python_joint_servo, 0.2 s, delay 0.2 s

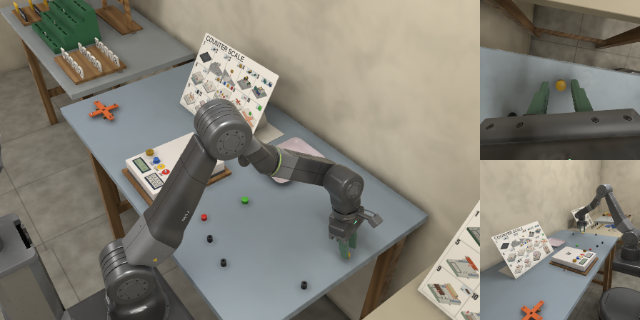R joints 14 44 77 -13 54 69, 594 -239 34, 5 -20 -98, -97 -25 0, 34. Torso joints 382. Base. Camera -113 -708 1050, 45 61 -65, 80 -60 -1
arm.servo_j([0.241, 0.763, 1.345, -0.229, 0.945, 1.208])
arm.gripper.move(0.034)
torso.move(0.382)
base.move(0.000, 0.000, 0.000)

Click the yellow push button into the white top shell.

arm.servo_j([0.241, 0.787, 1.361, -0.237, 0.904, 1.220])
